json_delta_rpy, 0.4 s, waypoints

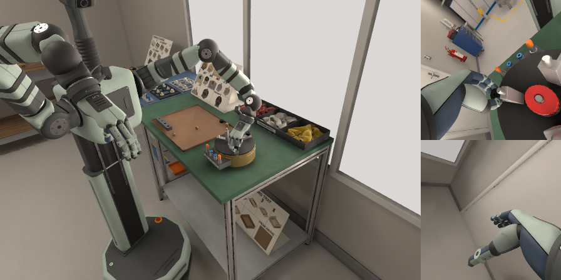R 525 -249 458, 0 0 -100, 100 0 0, 81, tips 13 -10 103, 18 89 104, 3 89 105, -11 90 102. L 473 293 108, 0 0 -100, 14 99 0, 17, tips 13 -25 104, 20 -55 105, 5 -54 104, -9 -36 46. Base. Camera 979 -505 762, -53 65 -54, 80 59 -7

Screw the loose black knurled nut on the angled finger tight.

{"right": {"position": {"x": -0.5, "y": -0.2, "z": 0.2}}, "left": {"position": {"x": 0.1, "y": -0.9, "z": 1.2}, "rotation": {"roll": 0.4, "pitch": -0.2, "yaw": 3.0}, "grip": 0.19, "thumb": {"thumb_x": 0.0, "thumb_y": 1.0, "thumb_z": -0.1}, "index": {"index_x": 0.1, "index_y": -1.1, "index_z": 0.0}, "middle": {"middle_x": 0.0, "middle_y": -1.1, "middle_z": 0.0}, "ring": {"ring_x": 0.5, "ring_y": 0.4, "ring_z": 0.3}}, "base": {"forward": 0.0, "left": 0.1, "turn_left": 0.0}}
